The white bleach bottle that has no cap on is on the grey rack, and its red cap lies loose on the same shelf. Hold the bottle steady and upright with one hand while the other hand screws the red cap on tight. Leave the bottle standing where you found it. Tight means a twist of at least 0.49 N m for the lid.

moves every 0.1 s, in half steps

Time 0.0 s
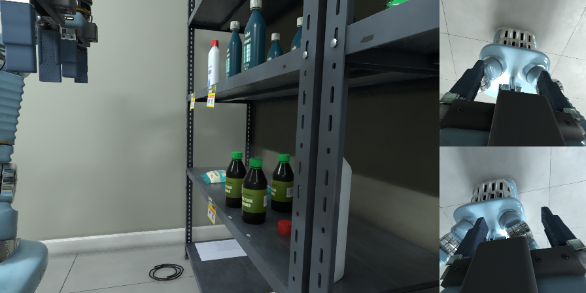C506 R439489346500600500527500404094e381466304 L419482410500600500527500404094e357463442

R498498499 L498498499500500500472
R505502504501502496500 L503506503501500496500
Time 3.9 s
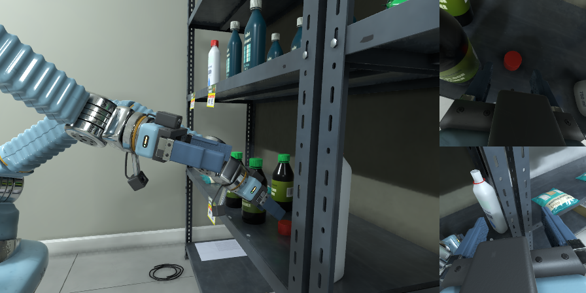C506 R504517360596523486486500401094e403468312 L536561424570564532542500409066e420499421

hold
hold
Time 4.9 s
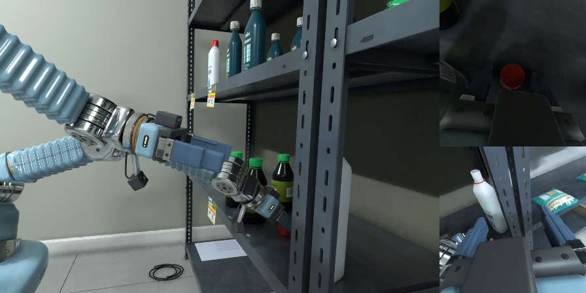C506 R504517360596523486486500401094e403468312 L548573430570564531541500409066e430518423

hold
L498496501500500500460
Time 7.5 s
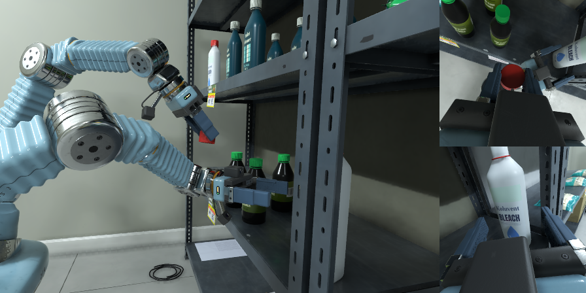C506 R533539390582497443443500418094e447506358 L493512422561576523544492410038e385469439

R532484518503524503500 L397440488500488494500
R520484508503516503500 L398444486500486492500
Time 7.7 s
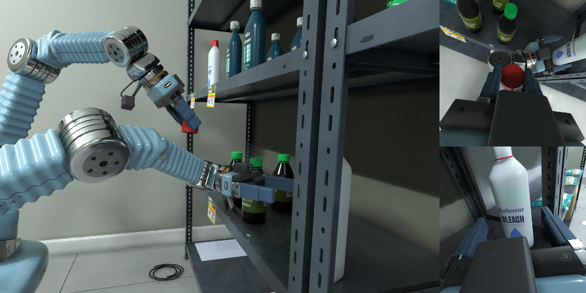C506 R536538392577499436436500423094e447513366 L482506421562574525547491412038e375466440

R510488503 L402450485501486490500
R504492499 L411456484502486488500
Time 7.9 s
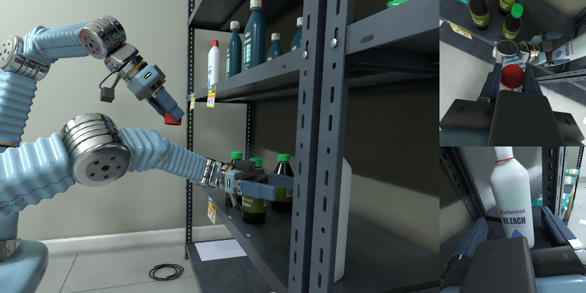C506 R537537392576500435435500424094e447515368 L472501420564572529551489415038e367464442

L431466486503488490500
R501496498500500500500 L453476488502490494500
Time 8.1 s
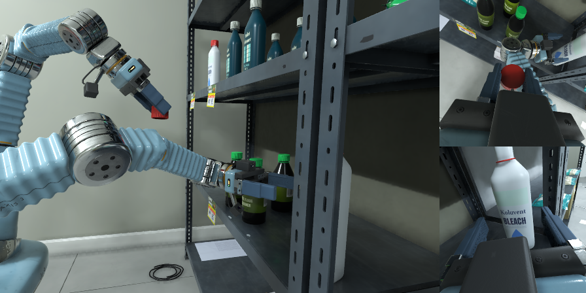C506 R537537392576500435435500424094e447515368 L466498418565569532554488417038e362464444

L475486492
hold
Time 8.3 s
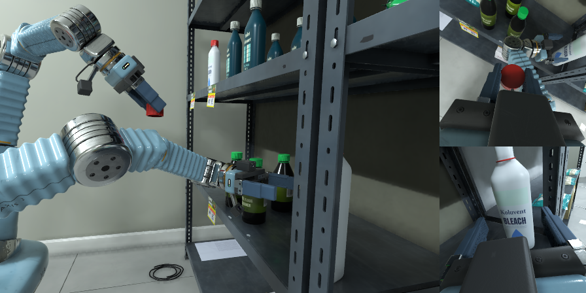C506 R537537392576500435435500424094e447515368 L464497418565569533555487417038e360463444

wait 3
R499496498
R499496496 L499498498
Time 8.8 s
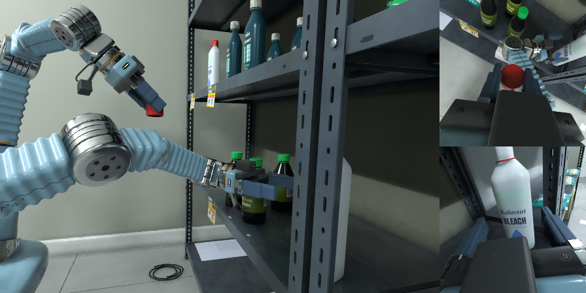C506 R537537392576500435435500424094e447515368 L464497418565569533555488417038e360463444

hold
hold
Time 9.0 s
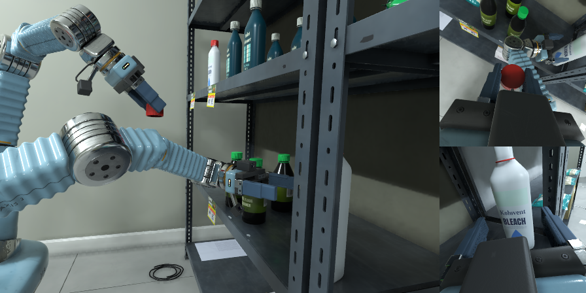C506 R537537392576500435435500424094e447515368 L464498418565569533555488417038e360463444

R498496499 L498498499
hold
R501496496
R513496485
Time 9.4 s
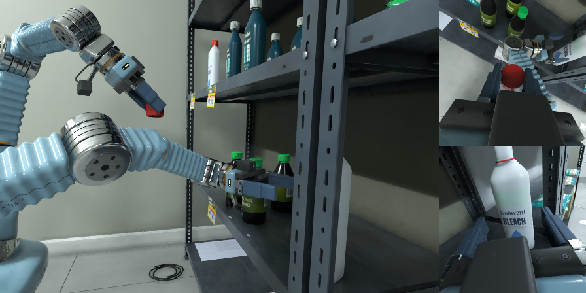C506 R537537392576500435435500424094e447515367 L464498418565569533555488417038e360463444

R528496471499500502500
R542496458
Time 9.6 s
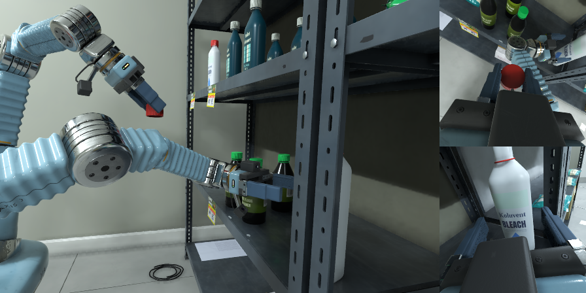C506 R540537389576500435435500424094e448515366 L464498418565569533555488417038e360463444

R552496453
R555496450
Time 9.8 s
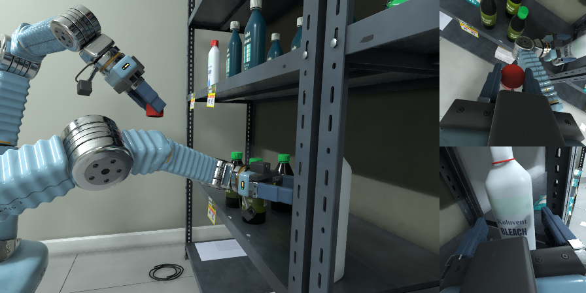C506 R544537385576500435435499424094e450516364 L464498418565569533555488417038e360463444

R552496453
R543496463
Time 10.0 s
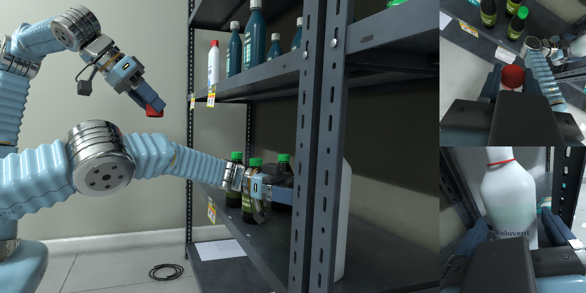C506 R552537379576500435435499424094e451518363 L464498418565569533555488417038e360463444

R531498474
R515496484
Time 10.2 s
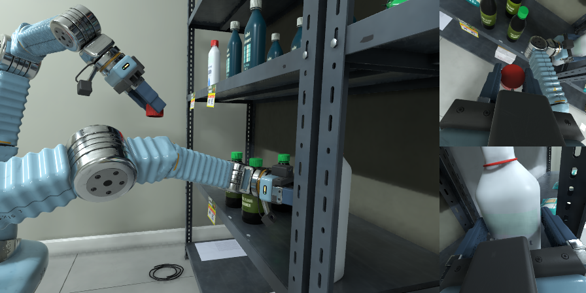C506 R555537376576500435435499424094e452520362 L464498418565569533555488417038e360463444

hold
hold
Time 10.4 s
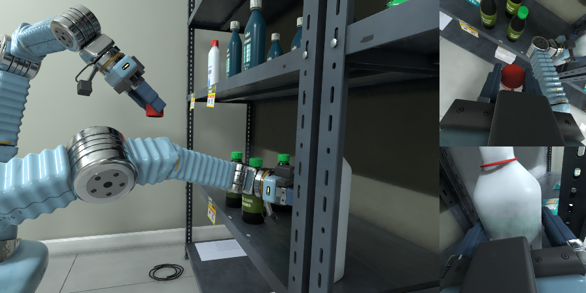C506 R556537375576500435435499424094e452520362 L464498418565569533555488417038e360463444

R498496501500500500460
R498496499500500500460
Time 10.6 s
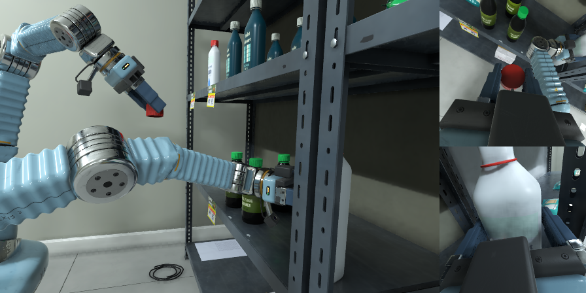C506 R556537375576500435435499424092e452520362 L464498418565569533555488417038e360463444

R498498499500500500460
R498498499500500500490
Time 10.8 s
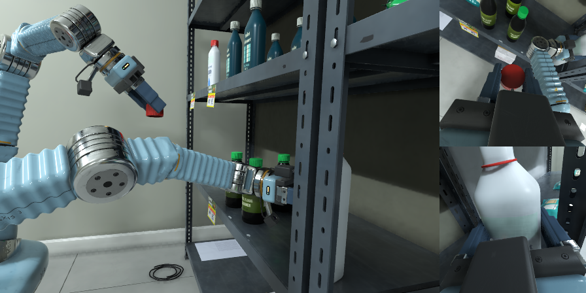C506 R556537375576500435435499424083e452520362 L464498418565569533555488417038e360463444

R498498499500500500490
R498498499500500500490
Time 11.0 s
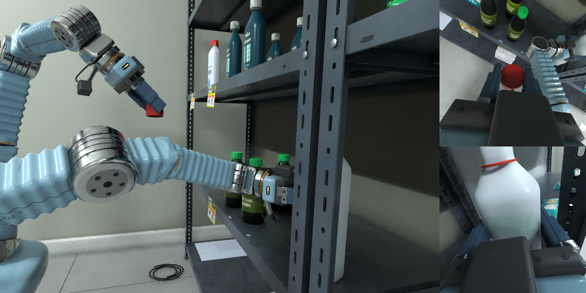C506 R556537375576500435435500424083e452520362 L464498418565569533555488417038e360463444

R498498499500500500490
hold
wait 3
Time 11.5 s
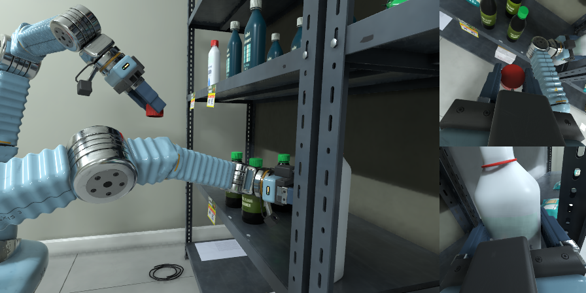C506 R556537375576500435435500424082e452520362 L464498418565569533555488417038e360463444

R490480505500496500500
R476464516500492500500e494464479
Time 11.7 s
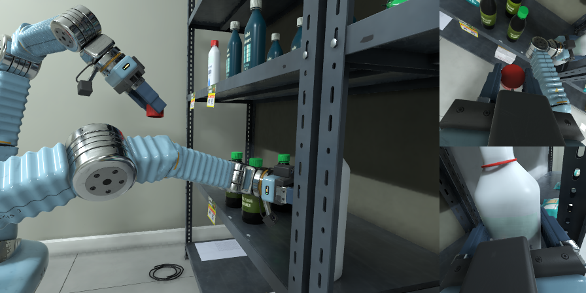C506 R555536376577501437437499423082e452519361 L464498418564569533555488417038e360463444

R448456532501482498500
R424464544501472498500
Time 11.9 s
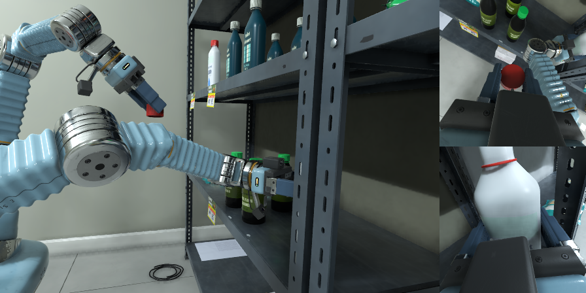C506 R549532380582501443443500418082e451512357 L464498418565569533555488417038e360463444

R406476547499466498500
R398482540499466498500
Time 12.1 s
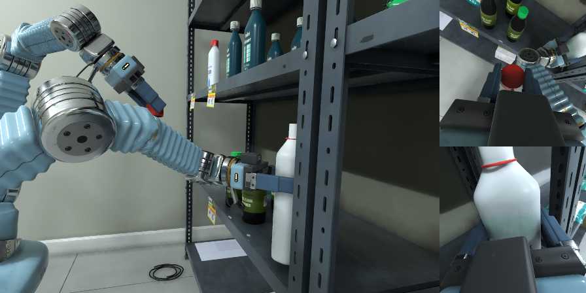C506 R539531385589500454454499411082e447502352 L464498418565569533555488417038e360463444

R395488537501466498500
R391490536501464498500
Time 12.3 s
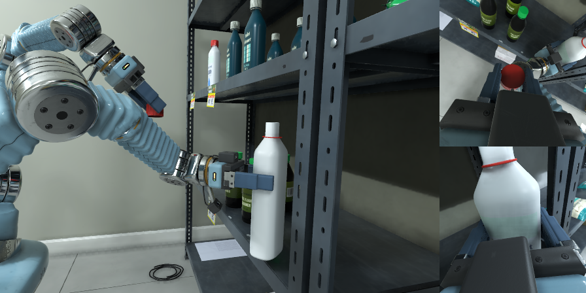C506 R528531389594501466466500406082e442494347 L464498418565569533555488417038e360463444

R392494534501466498500
R392496534501466498500
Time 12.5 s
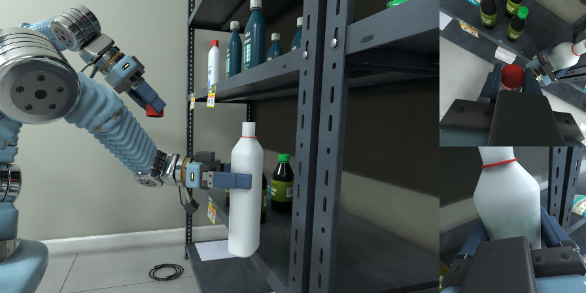C506 R516531393598501478478500402082e438488343 L464498417565569533555488417038e360463444

R391498536501466498500
R392498539501468498500
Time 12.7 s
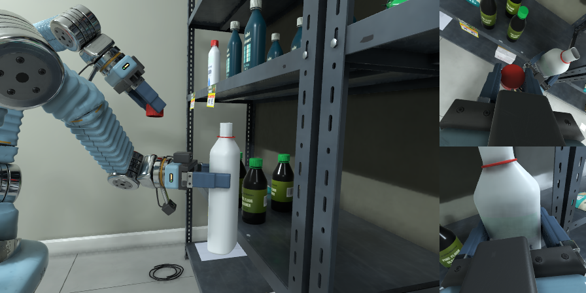C506 R505532396600501491491500400082e434484340 L464498417565569533555488417038e360463444

R391500542501468498500e478480491
R392500547501468498500e480486498
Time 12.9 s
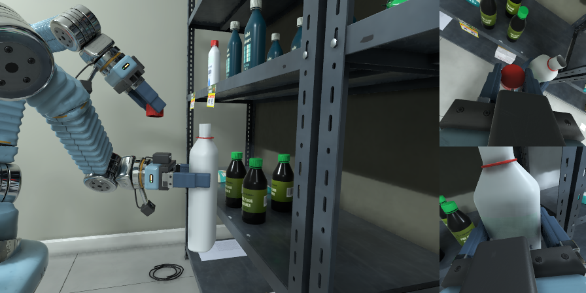C506 R493533401600501502502500400082e431481339 L464498418565569533555488417038e360463444

R393500549501470498500
R396500554501472498500
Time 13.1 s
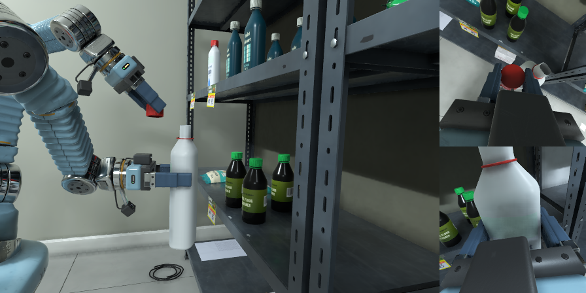C506 R482534406599501513513500401082e429479339 L464498418565569533555488417038e360463444

R405498553501474498500
R415496552501476498500
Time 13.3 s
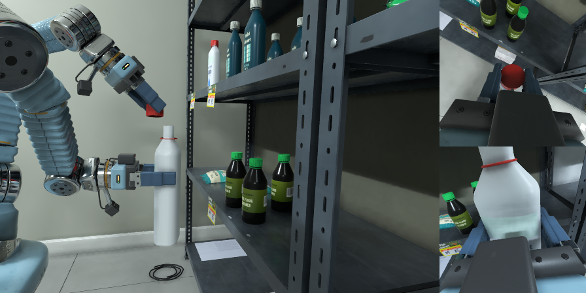C506 R473535411598501522522500402082e427478341 L464498418565569533555488417038e360463444

R435494541501482496500
R453494530501488496500
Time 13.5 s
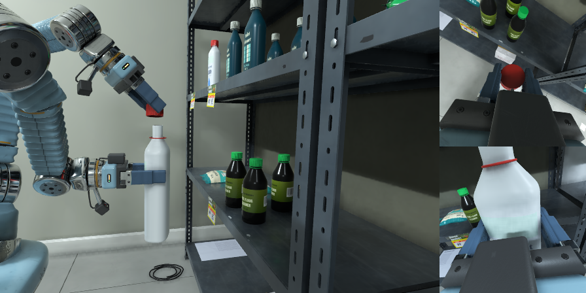C506 R467535415596501528528500404082e426478344 L464498418565569533555488417038e360463444

R476494516501494498500
hold
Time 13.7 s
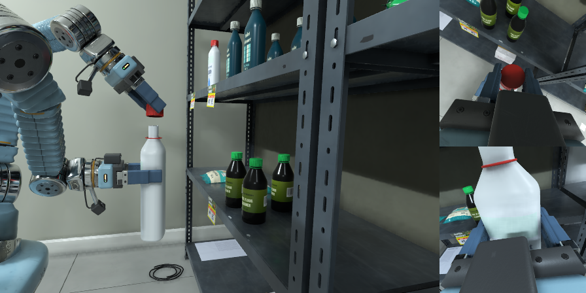C506 R465535417596501529529500404082e426478345 L464498418565569533555488417038e360463444

R498492499
hold
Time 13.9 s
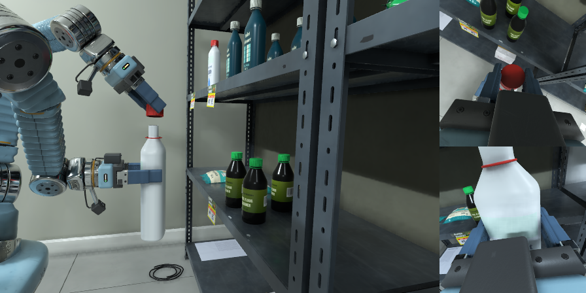C506 R465535417596501529529500404082e426478345 L464498418565569533555488417038e360463444

R498494499
L496502499
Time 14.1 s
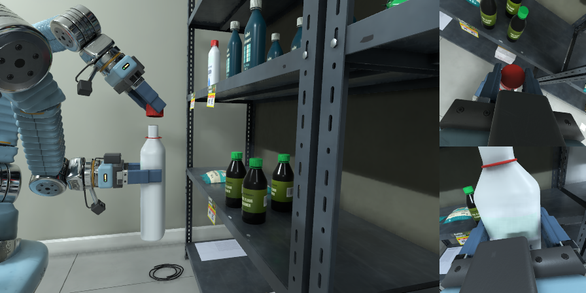C506 R465535417596501529529500404082e426478345 L464498418565569533555488417038e360463444

L496506501
L495508503499498502500
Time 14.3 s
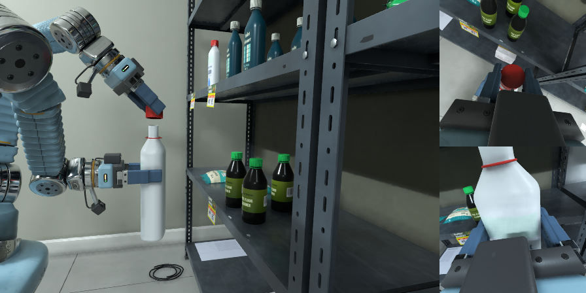C506 R465535417596500529529500404082e426478345 L463499418565569533555488417038e360463444

L495508503
L496508501
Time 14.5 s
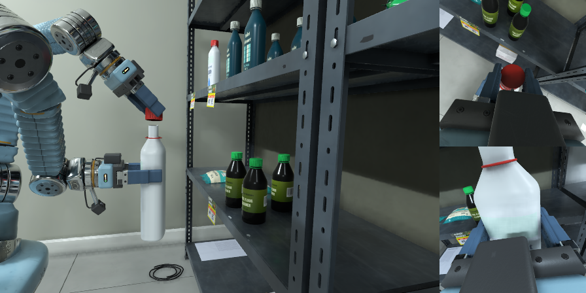C506 R465535417596500529529500404082e426478345 L463500418564570533556488418038e360463444

L498508499
L498510499
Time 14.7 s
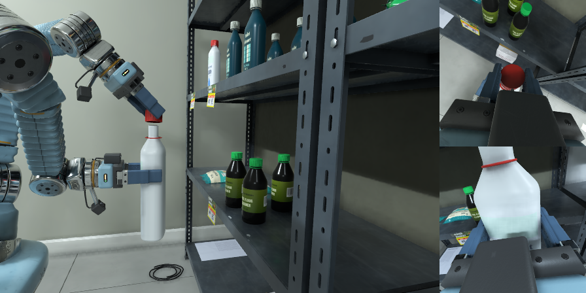C506 R465535417596500529529500404082e426478345 L463501418564570533556488418038e360463445

L498508499
L498506499
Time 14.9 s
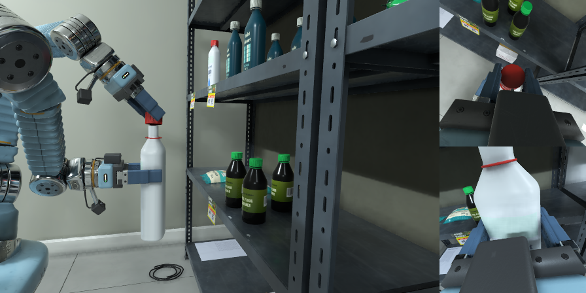C506 R465535417596500529529500404082e426478345 L463502418564570533556488418038e360463445

L499504498
L498502493
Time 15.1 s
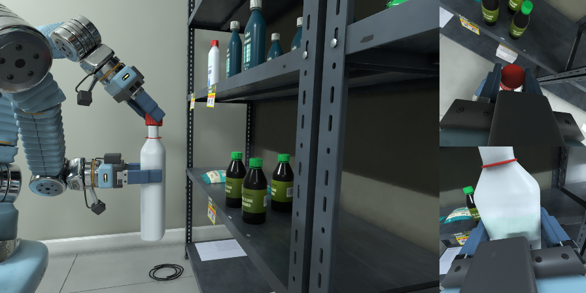C506 R465535417596500529529500404082e426478345 L463503418564570533556488418038e360463445

L498498491504500499500
L498498493512500502500
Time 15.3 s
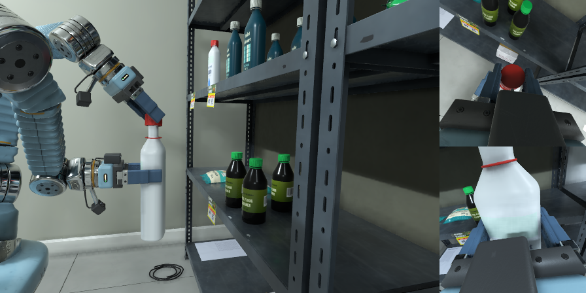C506 R465535417596500529529500404082e426478345 L463503417564569535556490418038e360463444

L499502496516500501500
L499504498516500501500
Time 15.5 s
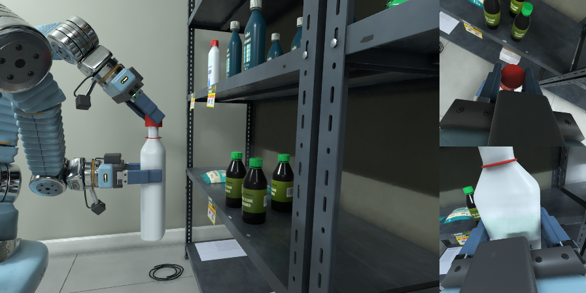C506 R465535417596500529529500404082e426478345 L463504417563567539556495417038e362463443

L498506499513500500500
L498508499508500500500
